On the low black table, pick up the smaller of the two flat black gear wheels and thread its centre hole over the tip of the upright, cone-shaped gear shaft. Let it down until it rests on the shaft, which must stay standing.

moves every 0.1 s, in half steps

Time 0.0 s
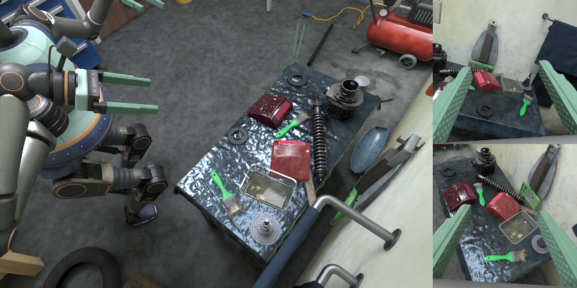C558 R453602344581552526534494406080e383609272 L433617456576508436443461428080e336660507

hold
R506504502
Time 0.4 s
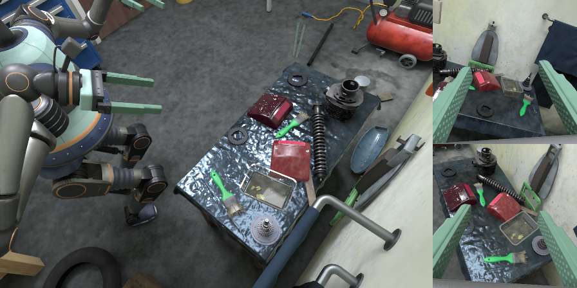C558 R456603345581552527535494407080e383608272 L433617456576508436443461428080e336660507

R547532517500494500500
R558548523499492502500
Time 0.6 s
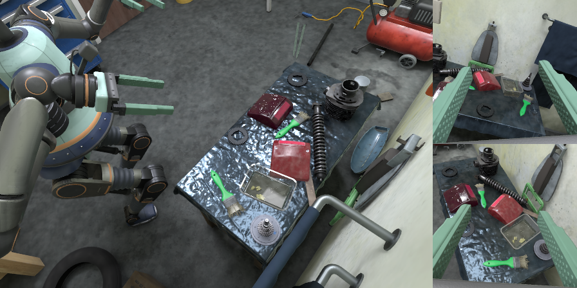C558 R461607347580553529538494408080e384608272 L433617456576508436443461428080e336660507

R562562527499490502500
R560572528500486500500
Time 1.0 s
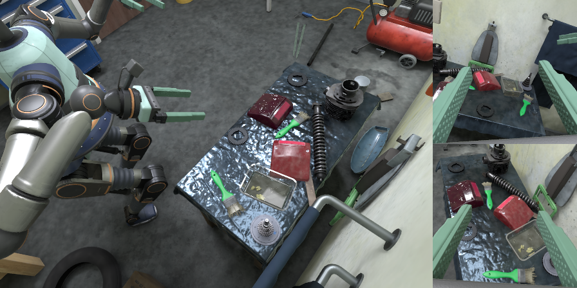C558 R474623354576554537547495412077e389607273 L433617456576508436443461428080e335660507

R545586529499484502493
R539590526500482500500
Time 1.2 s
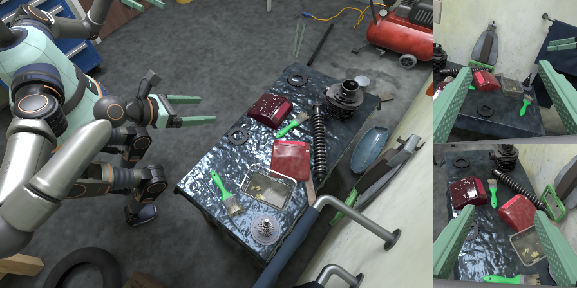C558 R479633357573554542553495415072e392607274 L433617456576508436443461428080e336660507

R534592529501482503494
R528590526501484503500
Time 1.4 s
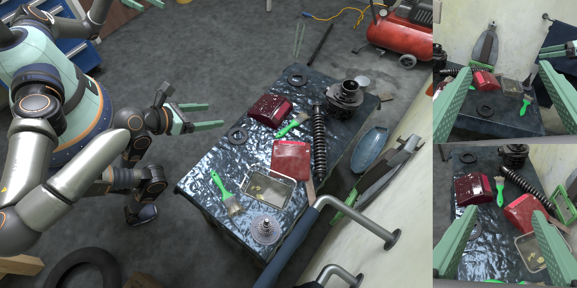C558 R482643360569555547558496419066e396607275 L433617456576508436443461428080e336660507

R526594526499482502494
R524596527499482502500
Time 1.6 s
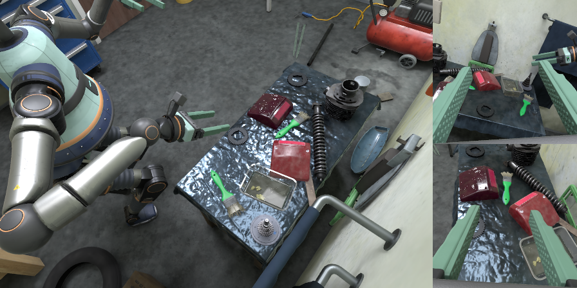C558 R484651362566555550562496422060e401609276 L433617456576508436443461428080e336660507

R520594525501484503494
R518594525499484502500
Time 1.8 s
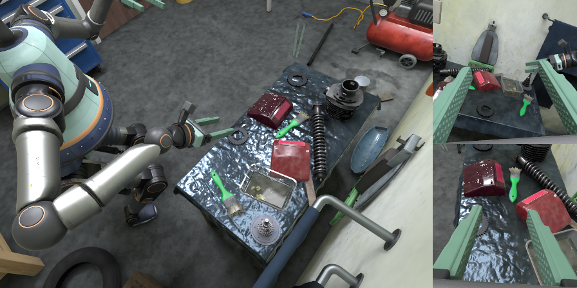C558 R487664365562556556568497427054e406611278 L433617456576508436443461428080e336660507

R516596526499482502494
R514596525501484503500
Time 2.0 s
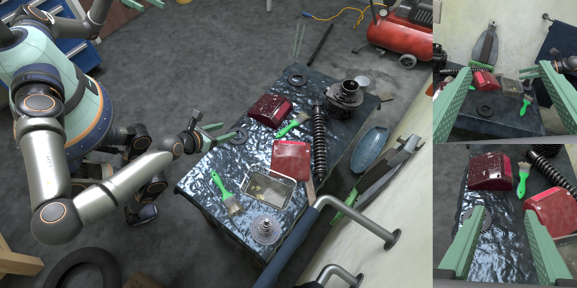C558 R489675368557556560573498432048e411615280 L433617456576508436443461428080e336660507

R514596525501486503494
R513596527499486502500
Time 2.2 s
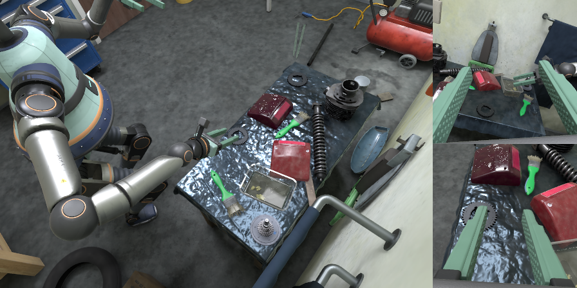C558 R490685371553556563577499436042e416619283 L433617456576508436443461428080e336660507

R511596526499486502497
R511592526499488502500e553528545
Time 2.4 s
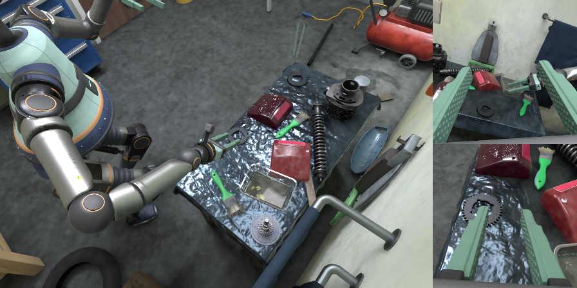C558 R491696374550557566580500440039e421624287 L433617456576508436443461428080e336660507

R514584525499490502500e557514551
R513574522500492500500e552516553
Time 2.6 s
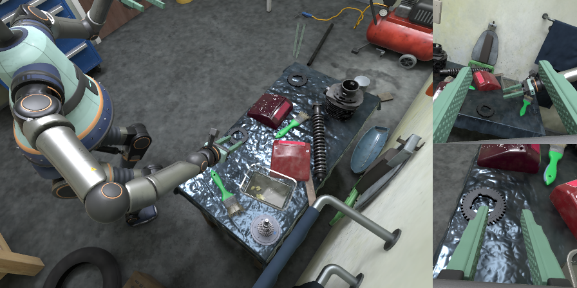C558 R493705377547557568582500443039e427626293 L433617456576508436443461428080e336660507

R511566520500496500500e536526545
R509550515e521528532
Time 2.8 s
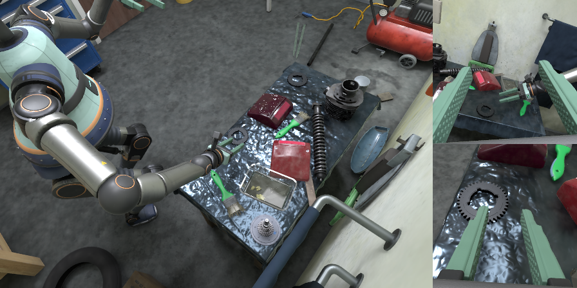C558 R494712380546557568583500444039e431628298 L433617456576508436443461428080e336660507

R506532511e510520519
R504516506e504512510
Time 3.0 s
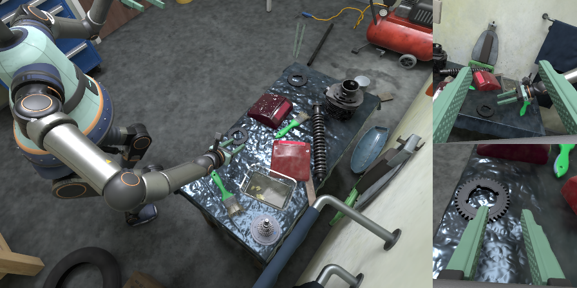C558 R495715381546557568583500444039e433631301 L433617456576508436443461428080e336660507

Re499508502
R500502500
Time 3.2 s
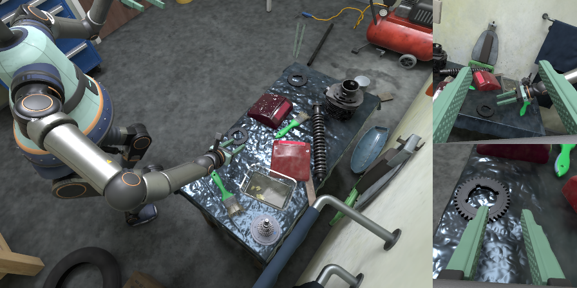C558 R495715381546557568583500444039e433632301 L433617456576508436443461428080e335660507

hold
hold
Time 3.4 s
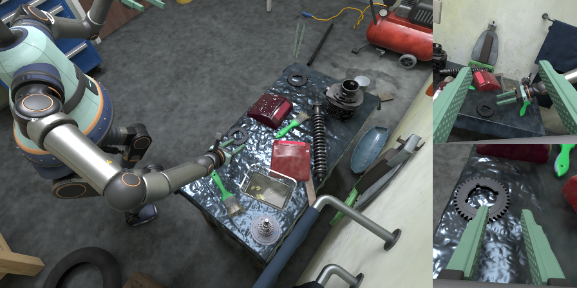C558 R495715381546557568583500444039e433632301 L433617456576508436443461428080e335660507

R504502506
R509506516
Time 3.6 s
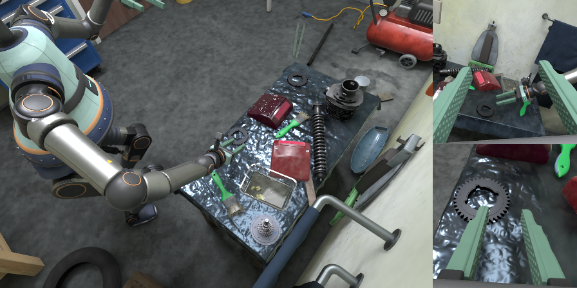C558 R495715382546557568583500444039e433632302 L433617456576508436443461428080e335660507

R517512528
R521516534
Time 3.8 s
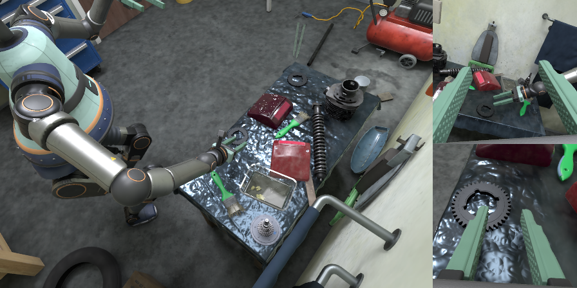C558 R497717384546557568583500444039e435633304 L433617456576508436443461428080e335660507

R523520535
R523524535
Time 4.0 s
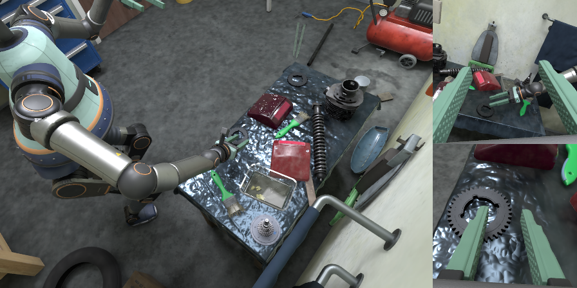C558 R499719388546557568583500444039e437635309 L433617456576508436443461428080e336660507

R519524527
R512522518
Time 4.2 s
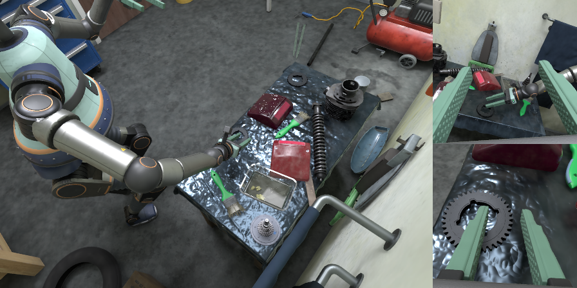C558 R501722391546557568583500444039e439637313 L433617456576508436443461428080e336660507

R506516511
R504510506
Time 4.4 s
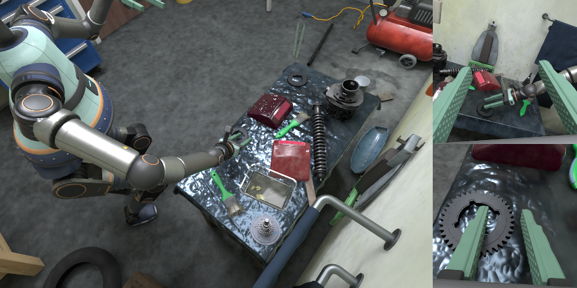C558 R502724393546557568583500444039e440638316 L433617456576508436443461428080e336660507

R504506501
hold
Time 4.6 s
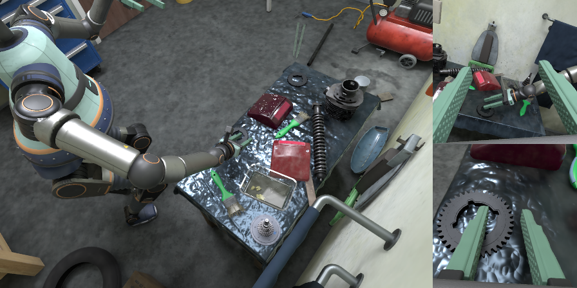C558 R502724393546557568583500444039e440639317 L433617456576508436443461428080e335660507

hold
hold
R499502497500498500494
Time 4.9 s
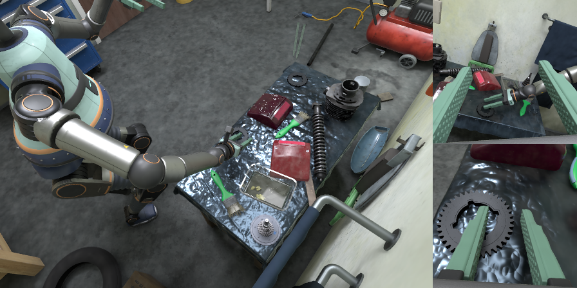C558 R502724393546557568583500444039e440639317 L433617456576508436443461428080e335660507

R499504497500498500462
R502502501500500500500
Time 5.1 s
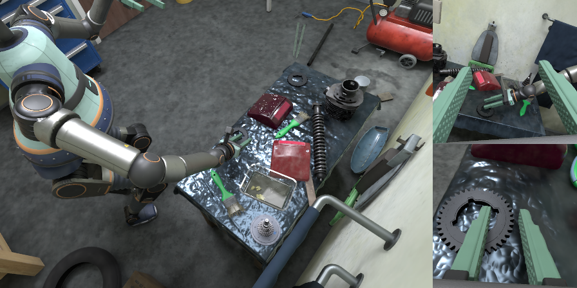C558 R502725393545557569583500445033e440638317 L433617456576508436443461428080e335660507

hold
hold
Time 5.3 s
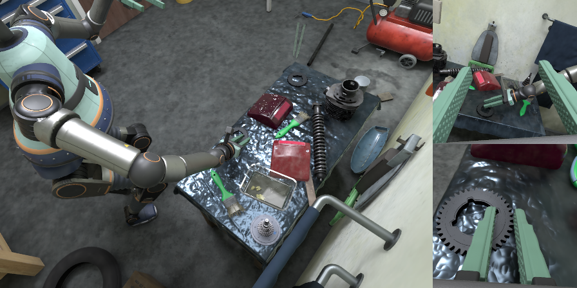C558 R502725393545557568583500444021e440638317 L433617456576508436443461428080e335660507

R500500500
R500492500
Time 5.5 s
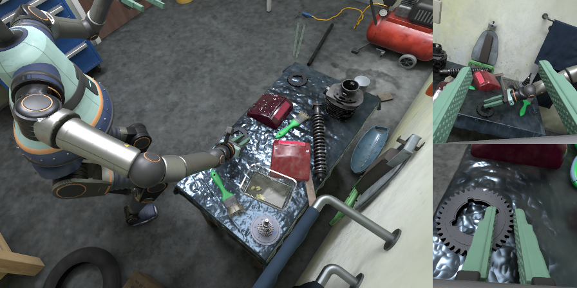C558 R502725393545557568583500444021e440638317 L433617456576508436443461428080e335660507

R500482500
R500462494
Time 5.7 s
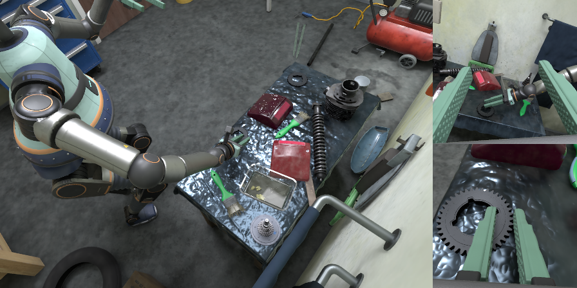C558 R502723393546557568583500444021e440637316 L433617456576508436443461428080e336660507

R500444485
R500432468502508501500
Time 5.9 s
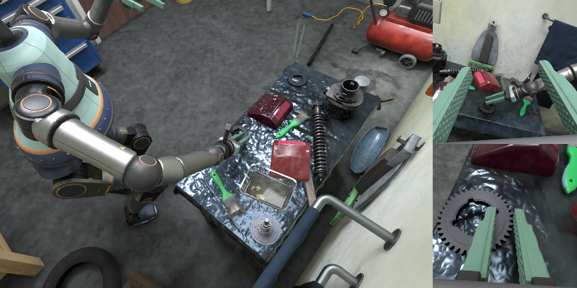C558 R502718391546557568583500444021e439634312 L433617456576508436443461428080e336660507

R496432455502514501500
R496440445502516501500
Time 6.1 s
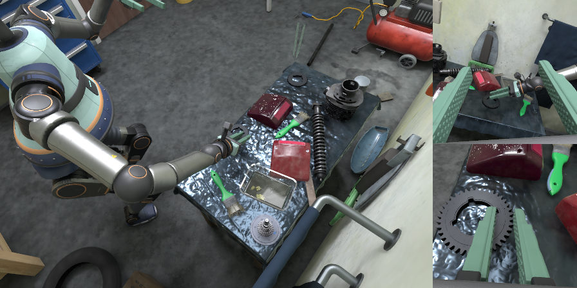C558 R502710386549557566580500440021e434633304 L433617456576508436443461428080e336660507

R499448437500516500500
R502450432501518498500
